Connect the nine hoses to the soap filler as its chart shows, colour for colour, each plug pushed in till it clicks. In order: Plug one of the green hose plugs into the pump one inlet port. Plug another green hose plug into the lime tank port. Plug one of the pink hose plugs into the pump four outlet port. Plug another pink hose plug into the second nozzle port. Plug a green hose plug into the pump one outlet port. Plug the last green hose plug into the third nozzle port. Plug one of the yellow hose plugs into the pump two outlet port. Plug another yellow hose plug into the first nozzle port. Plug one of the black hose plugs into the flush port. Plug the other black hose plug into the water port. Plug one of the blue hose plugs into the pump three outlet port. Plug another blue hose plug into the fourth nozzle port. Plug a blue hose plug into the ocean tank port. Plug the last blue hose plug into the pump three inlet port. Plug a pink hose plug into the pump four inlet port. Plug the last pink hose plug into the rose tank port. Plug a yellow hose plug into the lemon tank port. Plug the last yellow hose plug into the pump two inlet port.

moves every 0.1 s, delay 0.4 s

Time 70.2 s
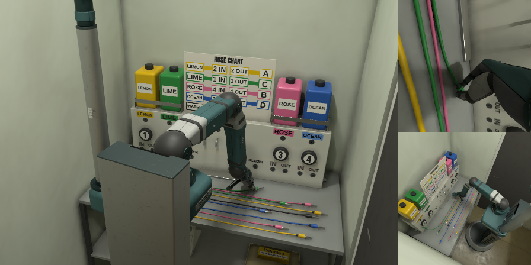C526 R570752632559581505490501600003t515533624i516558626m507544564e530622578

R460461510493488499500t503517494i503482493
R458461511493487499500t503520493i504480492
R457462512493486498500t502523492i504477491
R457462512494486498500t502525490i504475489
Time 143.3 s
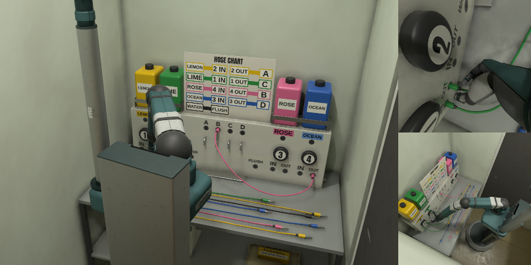C526 R444734684449540577548587487014t515526624i515567625m506543573e466622590

R496478465499494497500i500496500
R495475458498492496500t500505500i500496500
R496473451498488494500t500505500i500496500
R499471446498485491500t500505500i500496500
R510474444498482488500t500504500i500495500
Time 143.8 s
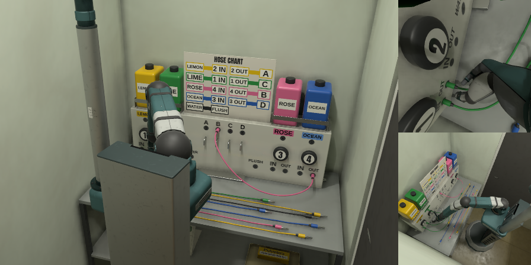C526 R444731678448541575550586488008t515531625i515564625m506543574e465612588

R522480446498479486500t500501500i500499500
R535488451498478484500t501508498i501492498m500500499
R545493456498478483500t500501500i500499500m500501500
R553498462498479483500t500507498i501493498m500500499
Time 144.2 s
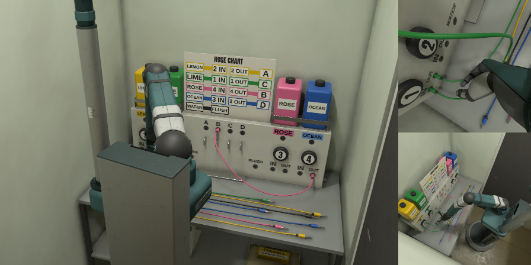C526 R443720657440548564560580496000t515536625i516560625m506543574e466593581

R557501467498480483500t501512496i502489496m500500497
R559504471498481484500t500497501i500501501m500500501
R561506474497481484500
R563507477497481484500t500496501
